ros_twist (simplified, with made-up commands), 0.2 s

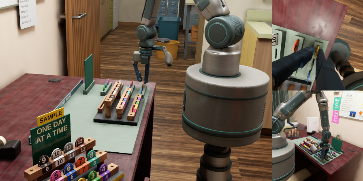R 405 -167 58, 0 0 -100, -99 -17 0, 13. Base. Camera -34 1436 616, 27 -90 -35, -95 -30 3

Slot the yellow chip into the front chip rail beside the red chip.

twist: {linear: {x: 0.008, y: 0.000, z: -0.055}, angular: {x: 0.00, y: 0.00, z: 0.00}}
gripper: {position: 0.013}
cmd_vel: {linear: {x: 0.000, y: 0.000}, angular: {z: 0.00}}
